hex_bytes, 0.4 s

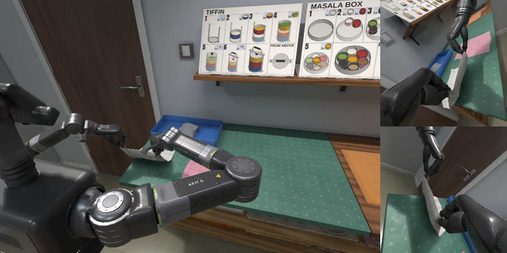R -195 602 708, -14 97 21, -53 -25 81, 0, tips 16 42 124, 23 53 126, 4 44 124, -12 47 122, -28 49 109. L -377 588 763, 23 97 11, -89 26 -38, 0, tips 17 -47 123, 26 -50 126, 4 -44 124, -12 -47 122, -27 -49 109. Base. Camera 1509, -4 55 83, 100 7 0

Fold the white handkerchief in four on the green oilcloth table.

81D7D68188127F77FEFFF8008008008008008008008008008008008008008008008238258287EA804803FFF800800800800800800800800800800800800800800800800800800
